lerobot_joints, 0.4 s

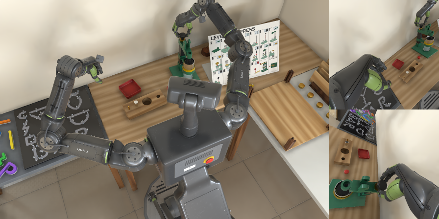R joints 103 38 -78 50 113 -86 -47, 605 -263 284, 1 1 -100, 46 89 1, 30, tips 15 23 125, 24 68 125, 6 68 125, -10 41 66, -21 39 59. L joints 103 56 -45 105 100 -103 44, 398 226 411, -6 -25 -97, -96 26 -1, 35, tips 16 -21 125, 21 -72 125, 5 -72 125, -13 -72 122, -27 -75 109. Torso joints 335. Base. Camera -429 274 1309, 52 -21 -83, -41 -91 -3
{"right_j1.pos": 102.8, "right_j2.pos": 38.4, "right_j3.pos": -78.3, "right_j4.pos": 50.1, "right_j5.pos": 113.2, "right_j6.pos": -85.7, "right_j7.pos": -46.9, "right_grip.pos": 31, "right_thumb_x.pos": 14.9, "right_thumb_y.pos": 22.8, "right_thumb_z.pos": 124.6, "right_index_x.pos": 24.0, "right_index_y.pos": 67.6, "right_index_z.pos": 125.3, "right_middle_x.pos": 6.2, "right_middle_y.pos": 68.2, "right_middle_z.pos": 125.1, "right_ring_x.pos": -9.7, "right_ring_y.pos": 40.6, "right_ring_z.pos": 65.9, "right_little_x.pos": -21.5, "right_little_y.pos": 38.9, "right_little_z.pos": 59.3, "left_j1.pos": 102.5, "left_j2.pos": 56.3, "left_j3.pos": -44.9, "left_j4.pos": 105.0, "left_j5.pos": 99.8, "left_j6.pos": -103.2, "left_j7.pos": 44.2, "left_grip.pos": 37, "left_thumb_x.pos": 15.6, "left_thumb_y.pos": -21.4, "left_thumb_z.pos": 124.6, "left_index_x.pos": 20.9, "left_index_y.pos": -71.9, "left_index_z.pos": 125.1, "left_middle_x.pos": 4.5, "left_middle_y.pos": -71.6, "left_middle_z.pos": 125.4, "left_ring_x.pos": -12.8, "left_ring_y.pos": -72.0, "left_ring_z.pos": 121.5, "left_little_x.pos": -27.4, "left_little_y.pos": -74.8, "left_little_z.pos": 108.7, "t1.pos": 334.9, "forward.pos": 0.0, "left.pos": 0.0, "turn_left.pos": 0.0}

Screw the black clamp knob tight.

{"right_j1.pos": 107.2, "right_j2.pos": 46.0, "right_j3.pos": -86.6, "right_j4.pos": 69.2, "right_j5.pos": 102.4, "right_j6.pos": -71.8, "right_j7.pos": -10.8, "right_grip.pos": 12, "right_thumb_x.pos": 17.7, "right_thumb_y.pos": 50.8, "right_thumb_z.pos": 115.7, "right_index_x.pos": 22.0, "right_index_y.pos": 53.2, "right_index_z.pos": 121.1, "right_middle_x.pos": 5.3, "right_middle_y.pos": 55.0, "right_middle_z.pos": 119.9, "right_ring_x.pos": -9.7, "right_ring_y.pos": 40.6, "right_ring_z.pos": 60.9, "right_little_x.pos": -20.5, "right_little_y.pos": 40.3, "right_little_z.pos": 55.8, "left_j1.pos": 102.7, "left_j2.pos": 56.2, "left_j3.pos": -44.9, "left_j4.pos": 104.8, "left_j5.pos": 99.8, "left_j6.pos": -103.3, "left_j7.pos": 44.2, "left_grip.pos": 37, "left_thumb_x.pos": 15.5, "left_thumb_y.pos": -21.5, "left_thumb_z.pos": 124.7, "left_index_x.pos": 21.0, "left_index_y.pos": -72.8, "left_index_z.pos": 125.3, "left_middle_x.pos": 4.5, "left_middle_y.pos": -71.8, "left_middle_z.pos": 125.5, "left_ring_x.pos": -12.7, "left_ring_y.pos": -71.8, "left_ring_z.pos": 121.9, "left_little_x.pos": -27.3, "left_little_y.pos": -74.8, "left_little_z.pos": 108.7, "t1.pos": 333.5, "forward.pos": 0.0, "left.pos": -0.1, "turn_left.pos": 0.0}
